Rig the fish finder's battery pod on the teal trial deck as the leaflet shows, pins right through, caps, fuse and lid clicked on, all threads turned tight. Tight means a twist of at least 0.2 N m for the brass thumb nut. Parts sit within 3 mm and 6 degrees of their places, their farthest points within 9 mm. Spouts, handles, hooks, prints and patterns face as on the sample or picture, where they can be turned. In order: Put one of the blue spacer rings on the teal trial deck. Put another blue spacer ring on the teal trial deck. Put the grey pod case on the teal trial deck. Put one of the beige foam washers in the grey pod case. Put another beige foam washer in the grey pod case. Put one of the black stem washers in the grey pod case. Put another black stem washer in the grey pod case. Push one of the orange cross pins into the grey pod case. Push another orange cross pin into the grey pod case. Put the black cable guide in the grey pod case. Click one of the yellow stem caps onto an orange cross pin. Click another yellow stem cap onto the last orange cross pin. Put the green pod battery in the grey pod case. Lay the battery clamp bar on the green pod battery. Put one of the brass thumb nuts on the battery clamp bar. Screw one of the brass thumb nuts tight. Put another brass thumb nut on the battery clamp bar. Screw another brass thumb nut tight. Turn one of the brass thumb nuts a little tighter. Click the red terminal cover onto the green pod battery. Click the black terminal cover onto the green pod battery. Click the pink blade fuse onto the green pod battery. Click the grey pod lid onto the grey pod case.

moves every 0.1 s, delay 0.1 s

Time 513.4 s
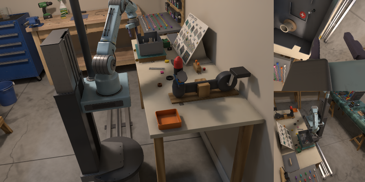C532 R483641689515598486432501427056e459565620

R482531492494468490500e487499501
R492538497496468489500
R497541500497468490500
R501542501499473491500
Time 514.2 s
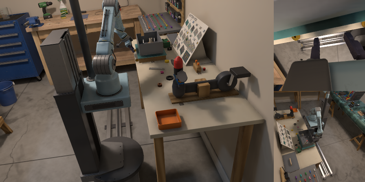C532 R475672686547588503509499400056e450570626

R502503500500500500500
hold
hold
R500490500
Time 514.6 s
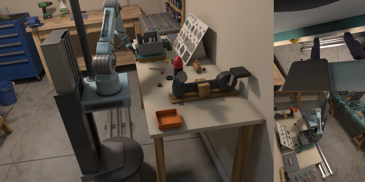C532 R476673686547588503509499400056e450571626

R500479500
R500466500
R500458500
R500452499
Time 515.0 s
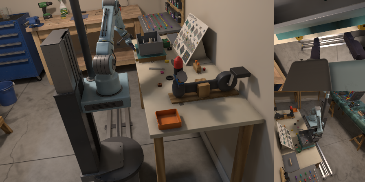C532 R476662686547588503509499400056e450566622

R502451496500501499500
R506457488500502499500
R509466479500504499473
R515480467500505498500
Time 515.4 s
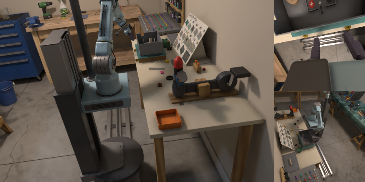C532 R478642683548588502507499400056e449556613

R519493458500506497500
R521501454500507497500
R521503453500506498500
R520504454500506498500
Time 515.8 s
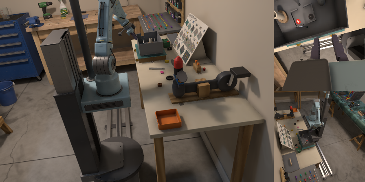C532 R486640661551586498497499400029e450546598

R521504452500507497500
R520504453500506497500
R521504453500506497500
R521505453499507498500
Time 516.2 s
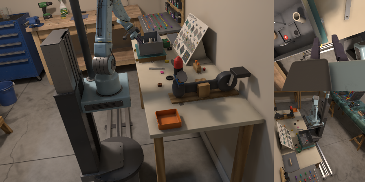C532 R494641643554584494488500401029e450542590

R520507454499507498500
R520513456500507497500
R518521459500506497500
R513532469499505498500
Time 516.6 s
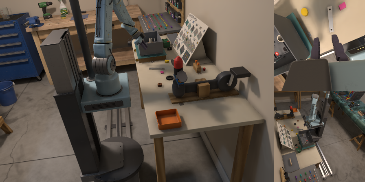C532 R503646623556582488478501402029e451539584

R509541480499503499500e516516529
R504546491
R501543497500501500500
R499533500
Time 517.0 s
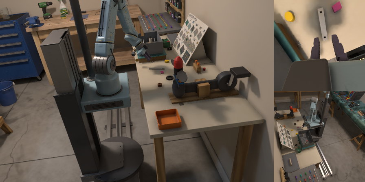C532 R506664615557581485475500403029e457546595

R500522500
R500511500
hold
hold
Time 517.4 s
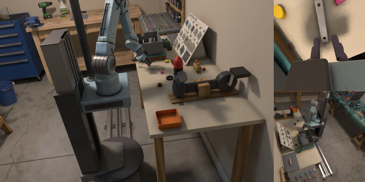C532 R506672615557581484474500404029e460553605

hold
hold
R499508500500499500500
R499516501
R499518501500499500500
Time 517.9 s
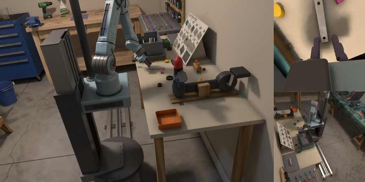C532 R505675615557581485475500403029e460553606

R500514500
R500508499
hold
hold
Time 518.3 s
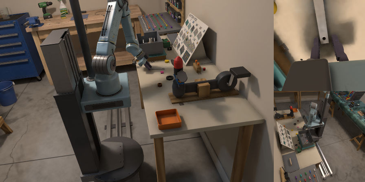C532 R505680615557581485475500403029e463558611

R500499500500500500471
hold
hold
hold
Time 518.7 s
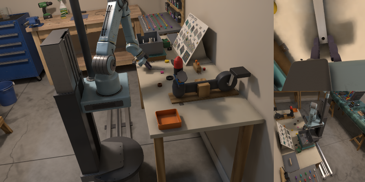C532 R505679615557581485475500403019e463558611

hold
hold
hold
hold
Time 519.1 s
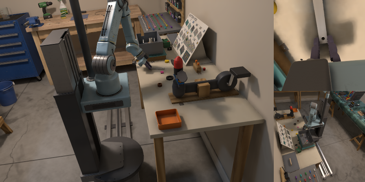C532 R505679615557581485475500403018e463558611

R500491501
R502482501499498501500
R507479502496493503500e491484483
R512480504493488506500e493485483
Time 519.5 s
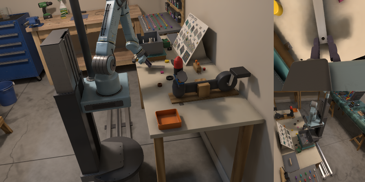C532 R506674615556582486478498402018e461555607

R513481506492485508500e499487482
R514485506492483508500
R513490506492481508500
R513492505492480508500
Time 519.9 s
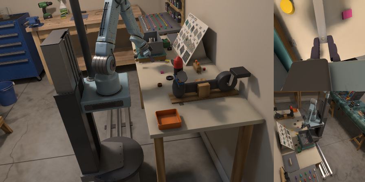C532 R512667618549586489502486401018e461549600

R513492505493479508500
R513492506493479509500
R515492506493478509500
R516492506493477508500
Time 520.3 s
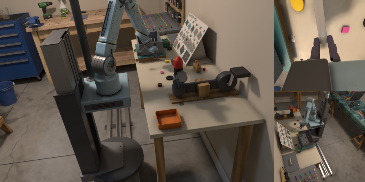C532 R518664620540591493535478409018e469547591

R516492507494476508500
R516492508494474509500
R517492507495473509500
R518492507496473508500
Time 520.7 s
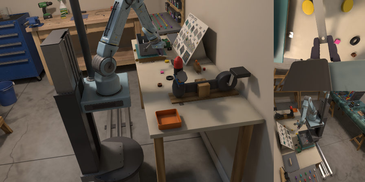C532 R525660623529596498568478431018e480548582

R519492507497472508500
R519492508497470508500
R519491508498469508500
R520492508500469508500
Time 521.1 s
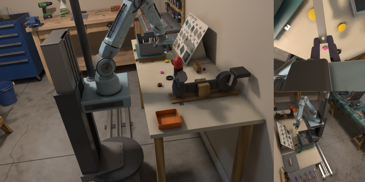C532 R533657626516599503594486468018e492551573

R521492508501468507500
R522493509502467507500
R522495510503466506500e532526485
R523497509504466506500
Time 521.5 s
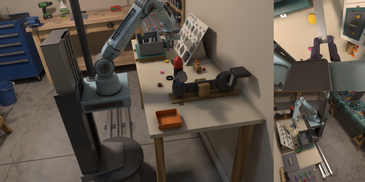C532 R543653630502600509599497516018e504559566

R522500509506467506500
R521506509507469505500
R519516507507473504500
R514523506505479503500
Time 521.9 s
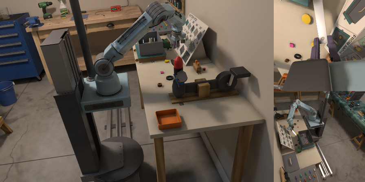C532 R552655634488598515580501560018e518572562

R508523503503489501500
R502517502501496500500
R499508500
R500503500
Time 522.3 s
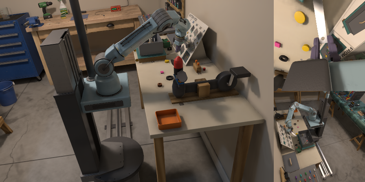C532 R555663635483597517570500571018e524582562

hold
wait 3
R499500500
R499500499
hold
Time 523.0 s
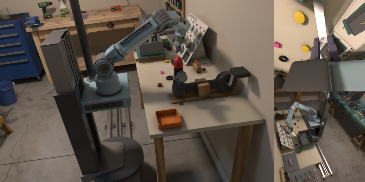C532 R555664635483597517570500571018e524583562

hold
hold
R498505507502501502500
R495512513504501504500
R493516517505502505500
